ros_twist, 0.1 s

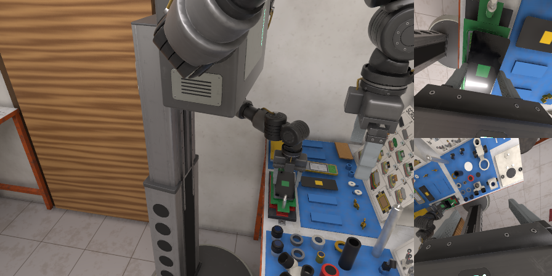R 380 -240 481, 0 0 -100, 0 -100 0, 110. L 263 155 68, 0 0 -100, 99 10 0, 67. Base. Camera 267 -738 775, -28 80 -53, 94 34 1

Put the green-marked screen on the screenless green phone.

right_twist: {linear: {x: 0.000, y: 0.000, z: 0.000}, angular: {x: 0.00, y: 0.00, z: 0.00}}
right_gripper: {position: 0.110}
left_twist: {linear: {x: -0.014, y: -0.004, z: -0.004}, angular: {x: 0.00, y: -0.04, z: 0.11}}
left_gripper: {position: 0.059}
cmd_vel: {linear: {x: 0.000, y: 0.000}, angular: {z: 0.00}}
